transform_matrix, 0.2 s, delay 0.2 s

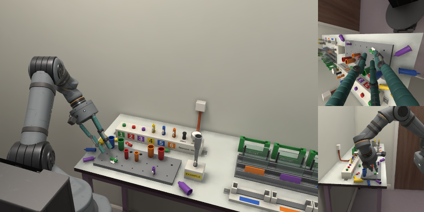R 454 98 891, -18 -64 -75, -73 60 -33, 27. Base. Camera -390 -394 1641, 82 27 -50, 32 -95 2
matrix: -0.656 -0.732 -0.184 0.454 -0.485 0.596 -0.640 0.098 0.578 -0.330 -0.746 0.891; gripper: 0.027
base: 0.000 0.000 0.000

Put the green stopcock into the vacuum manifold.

matrix: -0.656 -0.732 -0.183 0.451 -0.488 0.597 -0.637 0.086 0.576 -0.329 -0.749 0.883
